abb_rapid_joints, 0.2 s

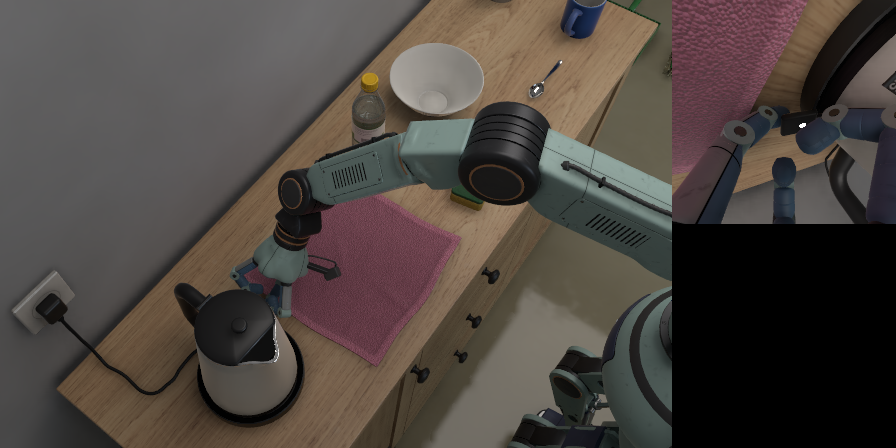R joints -17 60 67 44 43 -102, 590 325 22, 3 54 -84, 5 84 54, 11, tips 0 -2 148, 17 10 109, -17 10 108. Torso joints 286. Camera 155 654 1192, 32 -40 -86, -80 -60 -2
MoveAbsJ [-17.2,59.7,67.2,44.2,43.1,-101.9], vmax, fine, tool0;
g_MoveTo 11.1;
Set_thumb [0.0,-2.3,147.9];
Set_index [16.6,9.5,108.5];
Set_middle [-16.6,9.7,108.1];
Set_torso [285.7];

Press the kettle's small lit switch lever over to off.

MoveAbsJ [-16.9,58.8,67.6,43.8,43.7,-101.5], vmax, fine, tool0;
g_MoveTo 9.9;
Set_thumb [0.0,-0.1,146.5];
Set_index [16.7,9.6,108.6];
Set_middle [-16.2,9.1,108.3];
